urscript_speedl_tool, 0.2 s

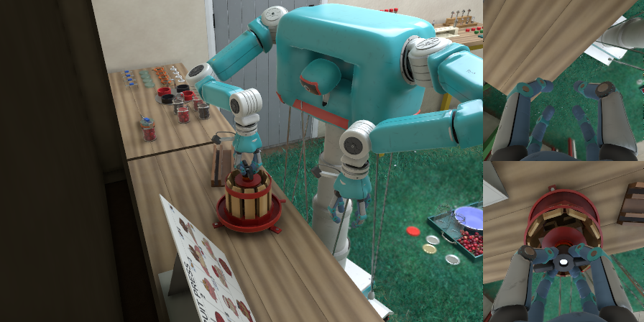R -3 657 998, 0 100 0, 65 0 76, 22, tips 0 -18 121, 19 0 123, 0 17 123, -17 0 123. L 240 645 759, -1 100 -1, -35 0 94, 44, tips 0 29 123, 28 0 123, 0 -29 123, -28 0 123. Base. Camera 1664, -2 53 85, 100 3 0

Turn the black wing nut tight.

speedl(in_tool([0.000, 0.000, 0.000, 0.00, 0.00, 0.00]), a=5) # right
rq_move(235) # right
set_thumb([0.000, -0.063, 0.028]) # right
set_index([0.129, 0.003, 0.078]) # right
set_middle([-0.005, 0.123, 0.075]) # right
set_ring([-0.118, 0.000, 0.073]) # right
speedl(in_tool([0.000, 0.000, 0.000, 0.00, 0.00, 0.00]), a=5) # left
rq_move(166) # left
set_thumb([0.000, 0.000, 0.000]) # left
set_index([0.000, 0.000, 0.000]) # left
set_middle([0.000, 0.000, 0.000]) # left
set_ring([0.000, 0.000, 0.000]) # left
set_base([0.000, 0.000, 0.00])
